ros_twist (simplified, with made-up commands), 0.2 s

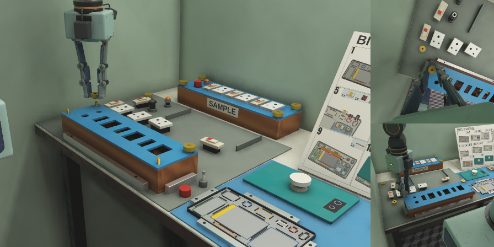R 407 202 901, 1 0 -100, 60 -80 1, 23. Base. Camera -69 -619 1200, 64 67 -38, 73 -68 2

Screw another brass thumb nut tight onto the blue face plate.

twist: {linear: {x: 0.001, y: 0.001, z: -0.009}, angular: {x: 0.00, y: 0.00, z: 0.00}}
gripper: {position: 0.014}
cmd_vel: {linear: {x: 0.000, y: 0.000}, angular: {z: 0.00}}
